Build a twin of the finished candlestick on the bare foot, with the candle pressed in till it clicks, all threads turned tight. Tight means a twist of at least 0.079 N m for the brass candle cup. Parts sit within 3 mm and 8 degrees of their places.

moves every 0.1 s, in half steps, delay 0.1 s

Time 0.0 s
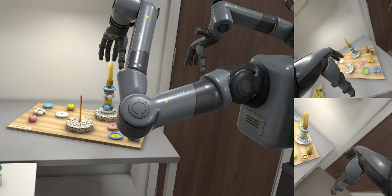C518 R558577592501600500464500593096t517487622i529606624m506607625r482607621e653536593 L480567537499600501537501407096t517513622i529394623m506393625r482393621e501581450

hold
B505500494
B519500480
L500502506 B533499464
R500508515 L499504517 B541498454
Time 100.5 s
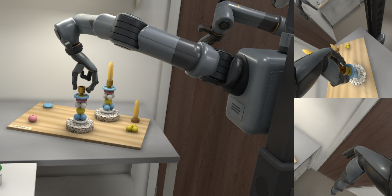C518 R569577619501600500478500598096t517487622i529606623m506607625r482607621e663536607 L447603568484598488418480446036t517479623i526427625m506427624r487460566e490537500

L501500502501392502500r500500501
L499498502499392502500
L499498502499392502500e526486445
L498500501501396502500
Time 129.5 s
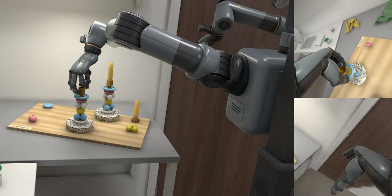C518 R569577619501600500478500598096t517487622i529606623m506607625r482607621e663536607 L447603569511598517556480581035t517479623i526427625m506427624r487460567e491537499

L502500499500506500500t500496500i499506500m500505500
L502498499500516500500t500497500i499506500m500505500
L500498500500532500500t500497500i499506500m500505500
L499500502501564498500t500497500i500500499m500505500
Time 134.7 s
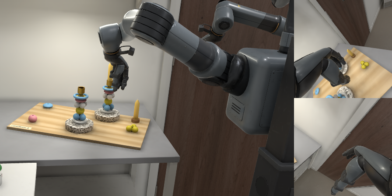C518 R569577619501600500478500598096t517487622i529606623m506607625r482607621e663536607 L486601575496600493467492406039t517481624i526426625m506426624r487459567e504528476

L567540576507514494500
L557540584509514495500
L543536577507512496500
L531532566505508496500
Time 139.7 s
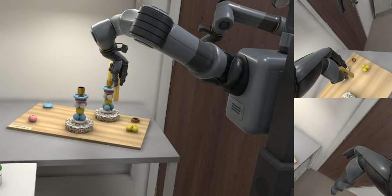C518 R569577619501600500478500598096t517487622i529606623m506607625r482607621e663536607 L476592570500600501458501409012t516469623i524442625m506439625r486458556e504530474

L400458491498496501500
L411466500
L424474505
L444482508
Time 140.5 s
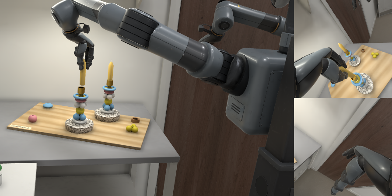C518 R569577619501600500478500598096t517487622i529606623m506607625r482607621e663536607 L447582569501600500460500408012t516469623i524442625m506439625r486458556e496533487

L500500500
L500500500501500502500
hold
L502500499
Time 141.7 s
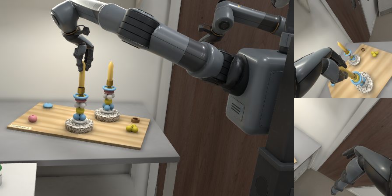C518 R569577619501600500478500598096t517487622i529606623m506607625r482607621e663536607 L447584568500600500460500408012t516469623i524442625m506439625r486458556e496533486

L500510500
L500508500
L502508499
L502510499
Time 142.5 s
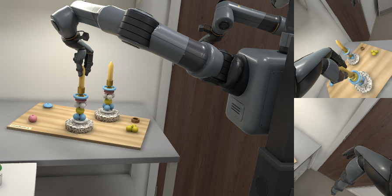C518 R569577619501600500478500598096t517487622i529606623m506607625r482607621e663536607 L447588568500600500460500408012t517469623i524442625m506440624r486458556e496533486

L500508500
hold
L500500500
hold
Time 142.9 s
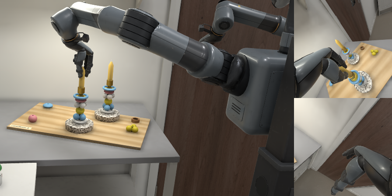C518 R569577619501600500478500598096t517487622i529606623m506607625r482607621e663536607 L447589568500600500460500408011t517469623i524442625m506440624r486458556e496533486

L500500500
hold
hold
hold
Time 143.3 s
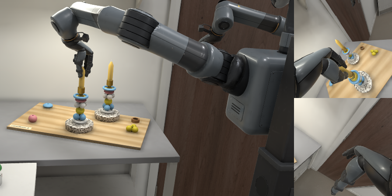C518 R569577619501600500478500598096t517487622i529606623m506607625r482607621e663536607 L447589568500600500460500408012t517469623i524442625m506440624r486458556e496533486

L500502500
L500504500
L499508498
L500512500
L500514500
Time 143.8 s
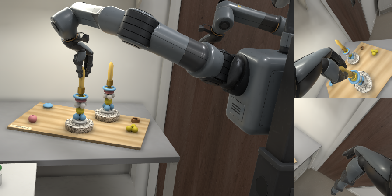C518 R569577619501600500478500598096t517487622i529606623m506607625r482607621e663536607 L447589568500600500460500408011t517469623i524443625m506440624r486458556e496533486

L500518500
L498520499
L498522499
L498524501
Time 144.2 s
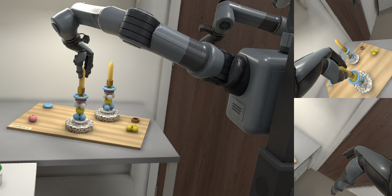C518 R570577619501600500478500598096t517487622i529606623m506607625r482607621e663536607 L448590568499600501460500408011t517469623i524443625m506440624r486458556e496533486

L498528501m500508497
L496502501500500500500
L496502499498500499500
hold
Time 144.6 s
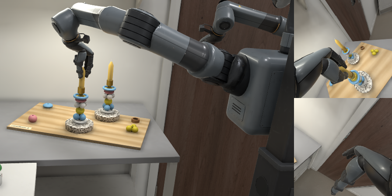C518 R569577619501600500478500598096t517487622i529606623m506607625r482607621e663536607 L447590568499600501460500408011t517469623i524443624m506440624r486458556e496533486

hold
L500504500
hold
L498502501
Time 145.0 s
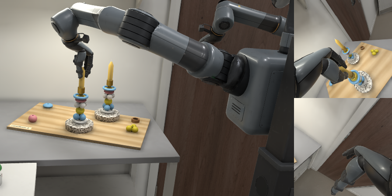C518 R569577619501600500478500598096t517487622i529606623m506607625r482607621e663536607 L447590568500600500460500408011t517469623i524443624m506440624r486458556e496533486

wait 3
L499502498t501484495i499508497m500507497
L499504498t500493499i500503499m500503499
Lt500501500i500499500m500499500
L499504498499502498500t500501500i500499500
Lt500502500i500498500m500498500
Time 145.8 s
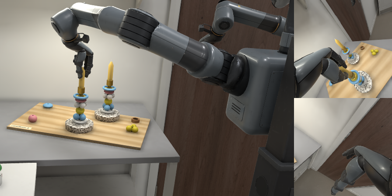C518 R569577619501600500478500598096t517487622i529606623m506607625r482607621e663536607 L447590568500600500460500408015t517471623i525441625m506438624r486458556e496533486

L500502500t500502500i500498500m500498500
Lt500504500i500495500m500496500r500500501
L498496501t500509500i501486500m500489500r500501505
L493484506t500512500i502484500m500487500
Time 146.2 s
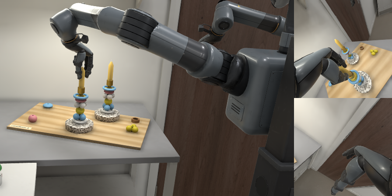C518 R569577619501600500478500598096t517487622i529606623m506607625r482607621e663536607 L447590568501600500460500408025t517475623i525435625m506433624r487458558e496533487

L487472518t500508500r500501505
L468462542m500495501r500501505
L458456564r500501505
L493458562499498502500
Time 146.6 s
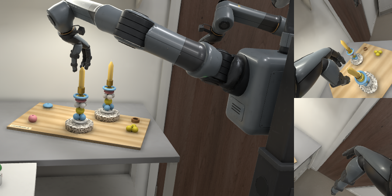C518 R569577619501600500478500597096t517487622i529606623m506607625r482607621e663536607 L442583574501600500460500408044t516483623i526423625m506423624r487459564e493534492

L536458546499498502500
L565460517
L573470494
L559476494
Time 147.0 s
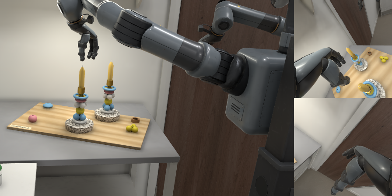C518 R569577619501600500478500598096t517487622i529606623m506607625r482607621e663536607 L452574582500600499460499408044t516483623i526423625m506423625r487460566e493534493

L536482502
L516492506
hold
hold
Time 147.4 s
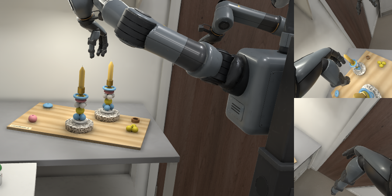C518 R569577620501600500478500598096t517487622i529606623m506607625r482607621e663536607 L457572582500600500460500408044t516483623i526423625m506423625r487460566e495533490

hold
hold
hold
hold
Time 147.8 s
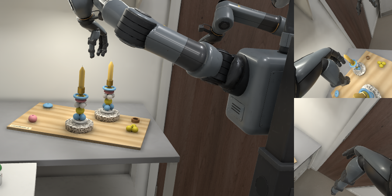C518 R569577619501600500478500598096t517487622i529606623m506607625r482607621e663536607 L457572582500600500460500408044t516483623i526423625m506423625r487460566e495533490

hold
hold
hold
hold
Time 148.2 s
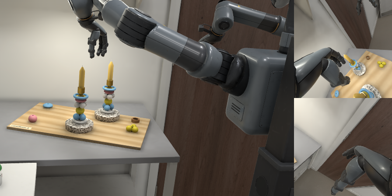C518 R569577619501600500478500598096t517487622i529606623m506607625r482607621e663536607 L457572582500600500460500408044t516483623i526423625m506423625r487460566e495533490

hold
hold
hold
hold
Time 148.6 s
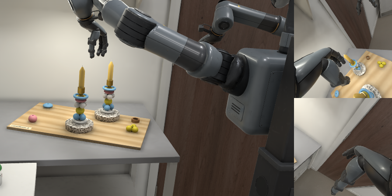C518 R569577619501600500478500598096t517487622i529606623m506607625r482607621e663536607 L457572582500600500460500408044t516483623i526423625m506423625r487460566e495533490

done
